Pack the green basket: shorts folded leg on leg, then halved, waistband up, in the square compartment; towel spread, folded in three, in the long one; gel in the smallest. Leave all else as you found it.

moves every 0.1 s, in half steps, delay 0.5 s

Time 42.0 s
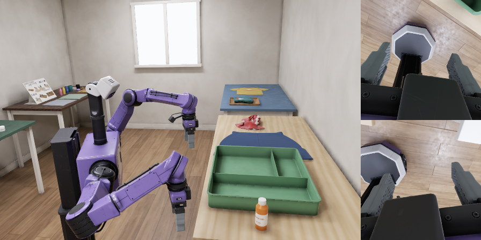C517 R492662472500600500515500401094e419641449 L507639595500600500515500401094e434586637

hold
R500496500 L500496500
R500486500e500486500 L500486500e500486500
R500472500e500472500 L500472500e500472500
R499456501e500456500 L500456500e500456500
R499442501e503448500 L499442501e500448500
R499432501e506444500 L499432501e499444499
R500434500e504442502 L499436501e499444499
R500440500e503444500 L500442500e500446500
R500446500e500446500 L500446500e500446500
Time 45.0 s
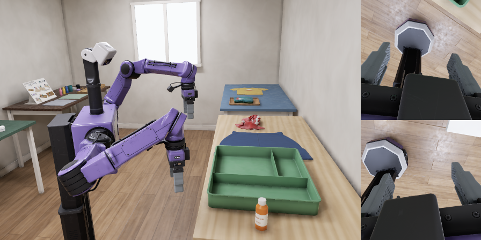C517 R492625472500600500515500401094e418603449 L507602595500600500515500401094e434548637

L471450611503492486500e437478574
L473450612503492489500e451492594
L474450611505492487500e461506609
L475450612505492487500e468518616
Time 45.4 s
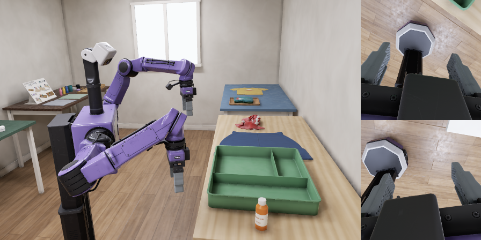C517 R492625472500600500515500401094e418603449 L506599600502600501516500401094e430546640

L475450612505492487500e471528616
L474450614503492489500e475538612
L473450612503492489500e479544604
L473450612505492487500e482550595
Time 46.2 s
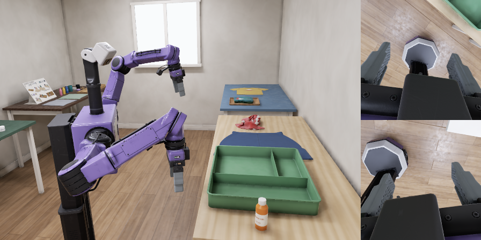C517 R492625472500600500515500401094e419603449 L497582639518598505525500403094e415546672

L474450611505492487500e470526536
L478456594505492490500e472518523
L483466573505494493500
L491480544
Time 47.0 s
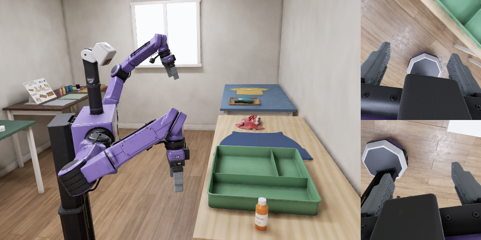C517 R492625472500600500515500401094e419603449 L488566675531594511535500406094e407560695

hold
B500500502
B502500507
B504500516
B507500526
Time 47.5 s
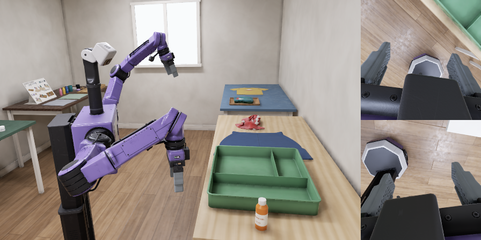C517 R492625472500600500515500401094e419603449 L488564679532594512535500406094e406561696

R503500503 B509500535
R504498504 L500502503 B511500543
L498500504 B513501551
B515501559
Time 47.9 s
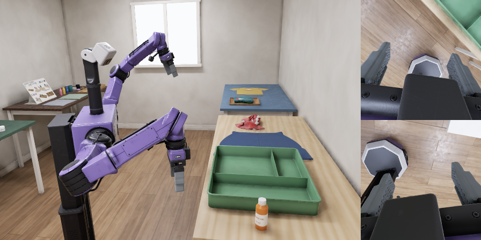C517 R493625473500600500516500401094e419603449 L487564680532594513536500407094e405561696

R500500503 B517501565
B518501570
B520501576
B521502581
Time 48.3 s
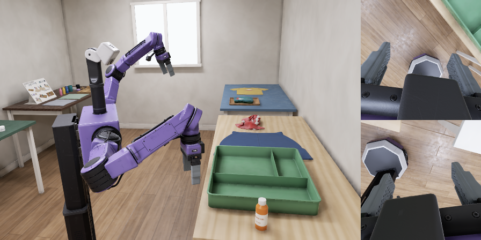C517 R508625485500600500526500403094e434603453 L480564691530594516545500411094e398561698

L497500503500498500500 B522502584
R500500503 B522502587
B523502588
B523502590
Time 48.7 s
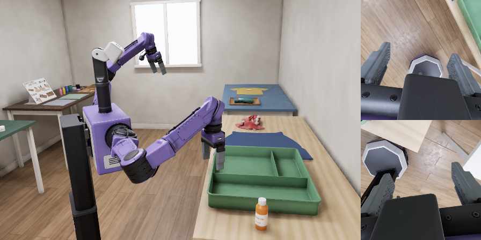C517 R530625511500600500543500410094e462603465 L464564707527594521561500421094e383561699

B523502590
B523502589
B523502587
B522502584
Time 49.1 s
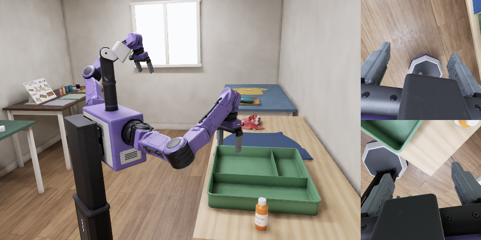C517 R548625543500600500561500421094e495603488 L444564723522594526576500435094e364561698

B521502581
B520502577
B519502571
L501500499 B517502565
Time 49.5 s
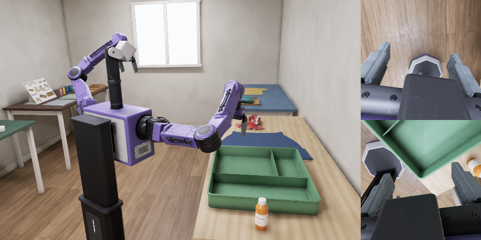C517 R561625588500600500579500438094e523603520 L415564735515594531590500457094e344561691

R500498497 B515501558
L501500499 B513501551
B511501544
B509501537
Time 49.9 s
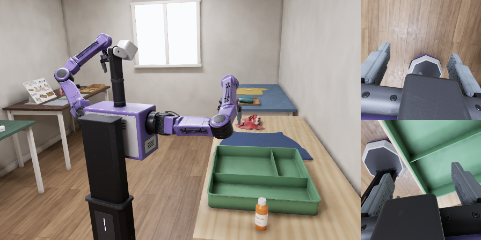C517 R562625634500600500592500460094e542603555 L384564740506594534598500481094e328561680

R500500497 B507501527
L501500499500502500500 B505501518
B502501509
R503500497 L504498499
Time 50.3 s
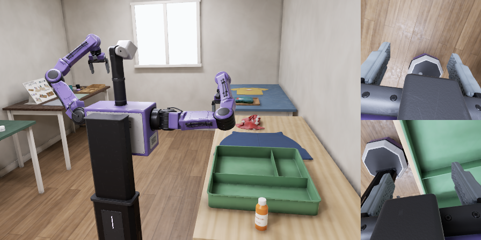C517 R558625660500600500597500474094e550603583 L367564739502594534600500495094e318561671

hold
L501498499
hold
hold
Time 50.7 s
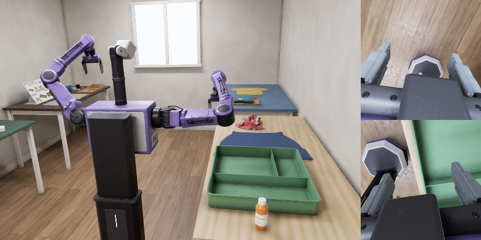C517 R554625674500600500598500482094e552603597 L356564738499594534600500503094e314561665

B501500500
B506500500
B514500500
B523500499
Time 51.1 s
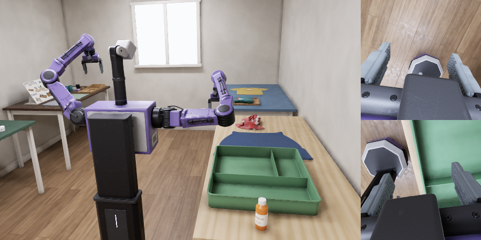C517 R554625674500600500598500482094e552603597 L356564737499594534600500503094e314561665

B532500496
B541499495
B549499495
B556499496
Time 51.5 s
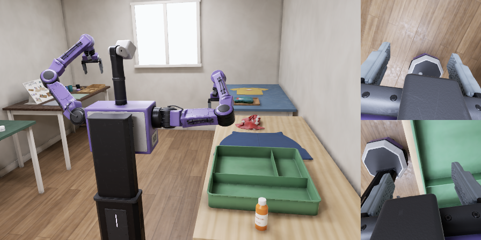C517 R554624676500600501599500483094e552603598 L356564738499594534600500503094e314561665

B562499498
B568499498
B572499499
B575499500
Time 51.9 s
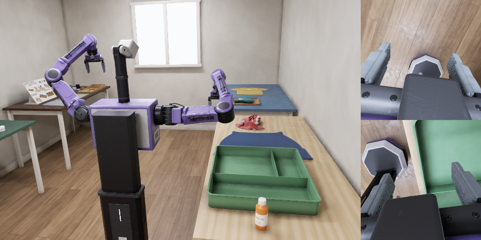C517 R555624687500600500599500483094e554603611 L357564749499594534600500504094e316561676

B576499501
B576500502
B576500502
B575500502
